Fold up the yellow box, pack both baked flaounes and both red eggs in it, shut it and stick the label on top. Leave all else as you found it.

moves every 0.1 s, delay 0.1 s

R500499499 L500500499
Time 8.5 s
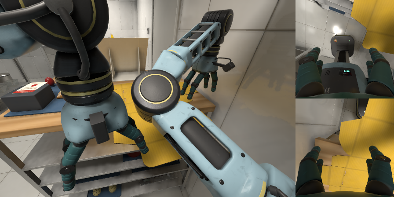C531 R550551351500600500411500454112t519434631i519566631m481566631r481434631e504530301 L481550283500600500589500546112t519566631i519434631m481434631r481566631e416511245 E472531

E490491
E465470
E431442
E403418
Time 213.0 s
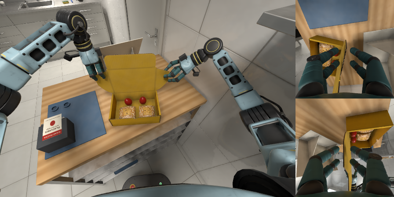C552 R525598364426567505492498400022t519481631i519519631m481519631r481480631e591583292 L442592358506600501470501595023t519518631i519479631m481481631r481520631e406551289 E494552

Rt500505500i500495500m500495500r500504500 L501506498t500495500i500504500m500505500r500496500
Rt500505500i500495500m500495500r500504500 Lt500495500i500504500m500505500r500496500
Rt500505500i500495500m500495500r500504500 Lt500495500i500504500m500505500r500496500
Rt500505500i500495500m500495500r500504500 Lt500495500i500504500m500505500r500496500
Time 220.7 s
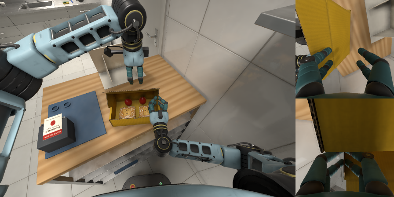C552 R511613336497503600400496497000t519493630i519506630m481506630r481493629e588607266 L488575342498598521493479598061t518539631i519462631m481461631r481539631e423540296 E494552

hold
hold
L499499499
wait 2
L500501490500499500500
L501504481
L501509475500498500500
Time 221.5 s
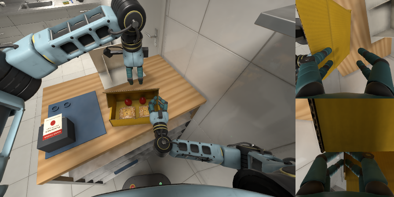C552 R511613336497503600400496497000t519493630i519506630m481506630r481493629e588607266 L488576339498598521492479598061t518539631i519462631m481461631r481539631e422540296 E494552

L501513476
L501518480
L501521483i500499500
L501525487m500498500
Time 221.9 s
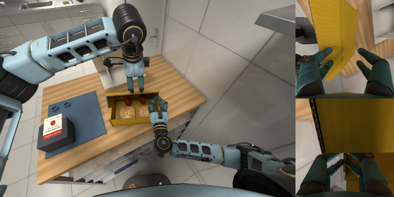C552 R511614336497503600400497497000t519493630i519506630m481506630r481493629e588607266 L488581332498598521491479597059t518539631i519463631m481463631r481539631e419543295 E494552

L500528490i500497500m500497500
L500530495i500496500m500496500
R500498499500500500500 L499530500
L499528505i500496500m500496500
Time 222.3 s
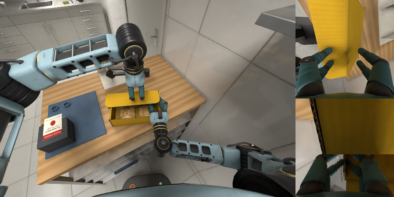C552 R512614336497503600400497497000t519493630i519506630m481506630r481493629e588607266 L489589330498598520491480598060t518539631i519463631m481463631r481539631e418546295 E494552

L499526509499500500500m500496501
L499520508495500499500
L499515507491500499500i500497501m500500501
L499511505487500498500i500497501
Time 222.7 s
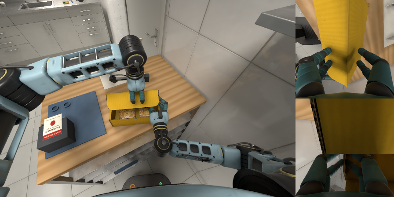C552 R512614336497503600400497497000t519493630i519506630m481506630r481493629e588607266 L488597333499599514491486599062t518539631i519460631m481460631r481539631e419551295 E494552

L499509504487500499500m500501500
L499507502491500499500
Li500501501
L499503500499500500500i500502500m500501500
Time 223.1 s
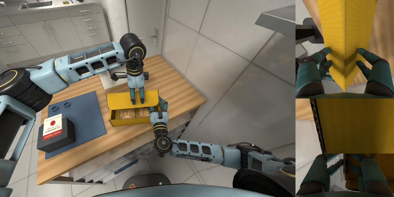C552 R512614336497503600400497497000t519493630i519506630m481506630r481493629e588607266 L488599334500600502491498600065t518539631i519458631m481460631r481539631e422552296 E494552

L499502500m500502500
Rm501469477 Li500503500
L499501500501500500500
Rt499511495i500482490m500483490r500517491 L499501499500500500500i500503500
Rt500501500i500501500m500500501r500499500 L499502498499500500500i500504500
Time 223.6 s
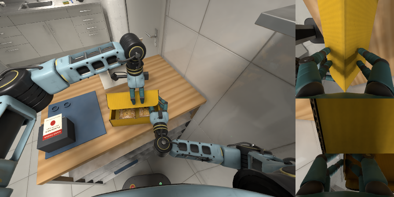C552 R512614336497503600400497497000t519493630i519506630m481506630r481493629e588607266 L488599334500600501491499600064t518539631i519459631m481460631r481539631e422552296 E494552

Rt500498500i500502500m500502500r500498500 L499502497498500500500m500502501
Rt500496500i500504500m500504500r500496500 L500502497497499500500i500504500
R499499500t500490499i500511500m500511499r500489500 L500502497496499500500
Rt500479499i500520500m500522499r500478500 L500502496496499500500
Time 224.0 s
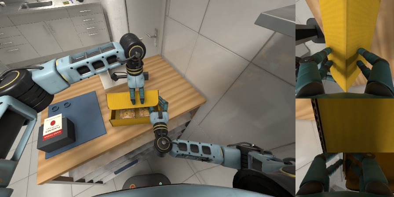C552 R512614336497503600400497497007t519487631i519511630m481511630r481488630e588607266 L488599333500600497490503599062t518539631i519461631m481461631r481540631e422553296 E494552

R499499495t500479499m500524499r500482501
R501500488t500489500i500511500m500521499r500490501 L499501498498500500500
R502499480t500499501m500514499 Lm500502500
R504499475 L499501499r500498500
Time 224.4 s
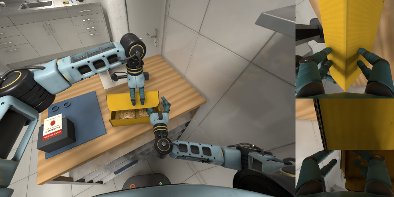C552 R512614333497503600400497497041t519470630i519527631m481535630r481472631e589607265 L488599332500600494490506599063t518540631i519460631m481460632r481541631e423553296 E494552

R508499474497499500500m500503500 Lt501499501
R516499475493498499500m500499501
R526497483488496498500m500492502 Lt500495500i500507500m500507500r500493500
R535493494484495497500m500491501 Lt500493499i500509499m500509499r500491499
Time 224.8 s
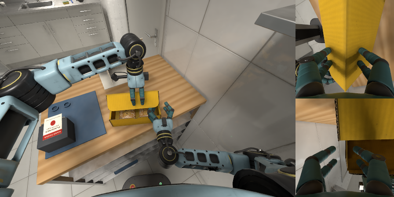C552 R515613325495508600400497495040t519471631i519527631m481538630r481472631e592606262 L488599332500600494490506599064t519540632i519460631m481460632r481541631e423553297 E494552

R537488511483496496500m500492501e542461506
R535481528485499495500m500494500e532462515
R530477542483498494500m500497500e526458522 L499501498
R527475548475492494500m500499500 L499501496t500497500i500504500m500504500r500495500
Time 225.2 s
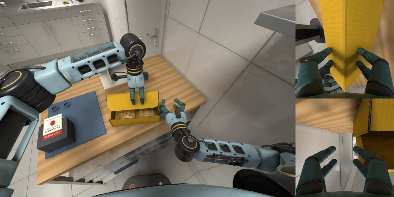C552 R529609332492530595400501491040t519471631i519527631m481528631r481472631e608591264 L488599332500600494490506599058t519537631i519463631m481463631r481538631e423553296 E494552

R524475551468487495500 L500502495t500499500i500501500m500501500r500498500
R519478553466487497500 L500503494m500499500r500499500
R513481549471489498500 Lt500499500i500499500r500499500
R505487533482493499500 L499502496t500499500r500499500
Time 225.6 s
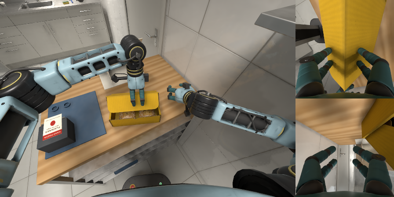C552 R536603350483562576403501477040t519472631i519527631m481528631r481472631e613576273 L488600331500600494490506599061t519538631i519461631m481461631r481539631e422554296 E494552

Lt500499500r500499500
R499498502 L499500498t500500501m500501500r501500500
Li500501500m500501500
hold
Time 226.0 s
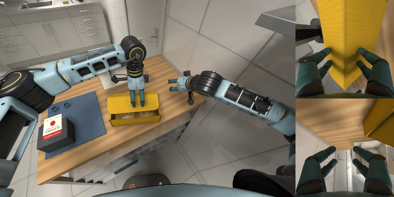C552 R537602354480568571403499474040t519472631i519527631m481528631r481472631e612574275 L489601330500600494490506599063t519539631i519460631m481460631r481540631e422554296 E494552

Lt500498499i500503500m500503500r500498500
Lt500494499i500508500m500508500r500493500
Lt500494499i500509500m500509500r500492500
R498500498 Lt500496500i500507500m500507500r500495500
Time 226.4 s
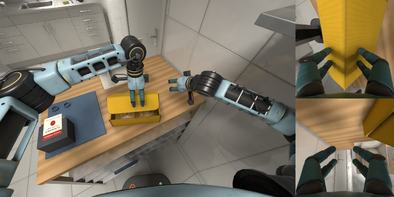C552 R537602354480568571403499474040t519472631i519527631m481528631r481472631e612574275 L488601331500600494490506599059t519538631i519462631m481462631r481538631e422554296 E494552

Lt500498500i500504500m500503500r500497500
Lt500499500i500502500m500501500r500499500
R499499499 Lt500499500i500501500
Lt499500500i501500500m501500500r501500500
